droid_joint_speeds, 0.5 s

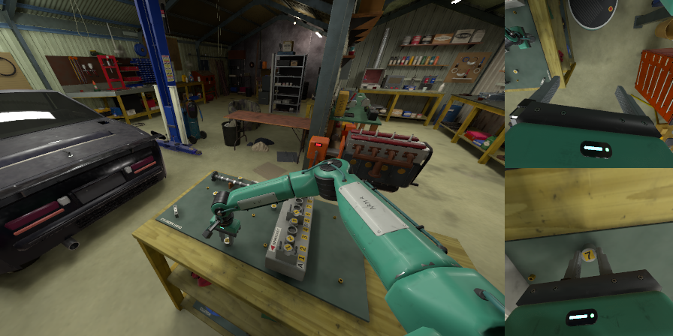R joints 87 18 -111 87 -92 67 -73, 597 -42 40, 0 0 -100, 60 80 0, 29. L joints 160 55 -116 110 -43 110 -91, 378 299 573, -1 0 -100, -57 82 0, 110. Torso joints 720. Base. Head -16 32. Camera 142 -23 673, 82 -23 -53, -27 -96 0

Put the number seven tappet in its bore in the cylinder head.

[0.09, 0.06, 0.04, 0.08, 0.06, 0.07, -0.01, 1.00, 0.00, 0.00, 0.00, 0.00, 0.00, 0.00, 0.00, 0.00, 0.000, 0.000, 0.000, 0.000, 0.00, 0.00]
